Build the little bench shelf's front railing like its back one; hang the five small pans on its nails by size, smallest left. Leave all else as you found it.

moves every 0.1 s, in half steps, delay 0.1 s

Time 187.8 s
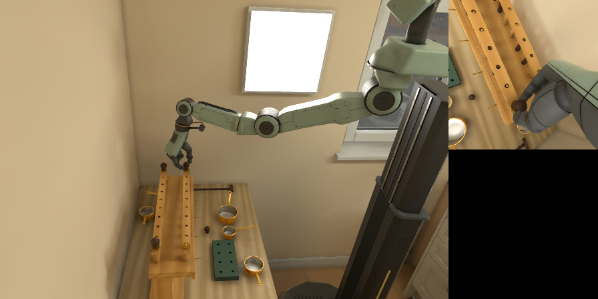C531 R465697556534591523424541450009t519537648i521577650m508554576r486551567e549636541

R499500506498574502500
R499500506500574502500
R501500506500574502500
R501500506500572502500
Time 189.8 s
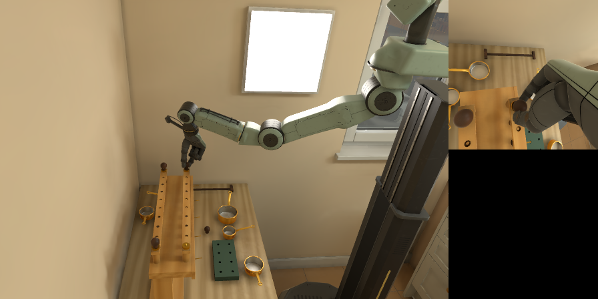C531 R467698557474591467556542572009t519537648i521577650m508554576r486551567e552644534

R503500496500568498500
R503500496500570498500
R503500494500570498500
R501500494500562498500t504521493i504479493
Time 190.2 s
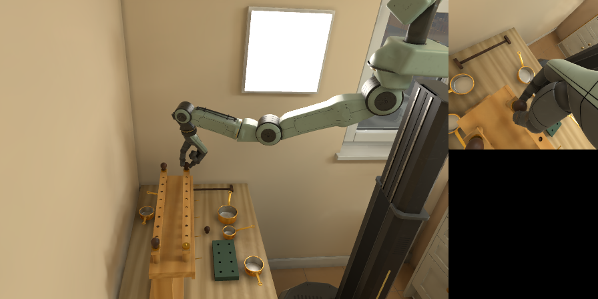C531 R467698556461591485585542533009t519536648i521577650m508554576r486551567e549639535

R501500496500548498500t501504499i501496499
R502500498500534498500t500499500i500501500
R502500500500516498500
Rt501500500
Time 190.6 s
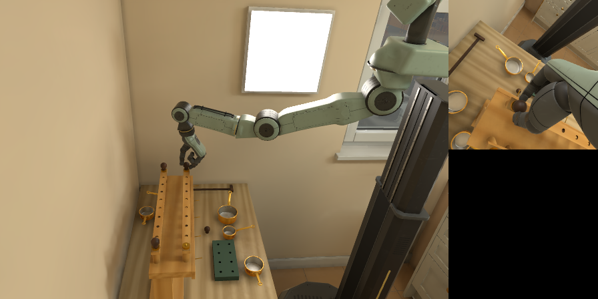C531 R467698556459591501591542499012t519534648i521578650m508554576r486551567e547634535

R500500500t501500500i500501500
R500500500500500500500t501497500i499504500
Rt501495500i499506500m500499505r500498505
Ri499503500m500500507r500497507
